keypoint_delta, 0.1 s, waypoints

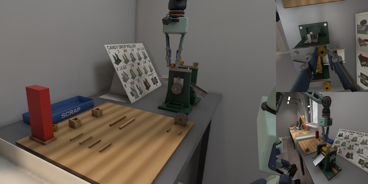R 156 108 854, 1 100 1, -93 0 37, 23. Base. Camera 312, 1 28 96, 100 -3 0

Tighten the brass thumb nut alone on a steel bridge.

R500500500478501490520500511 B500500500
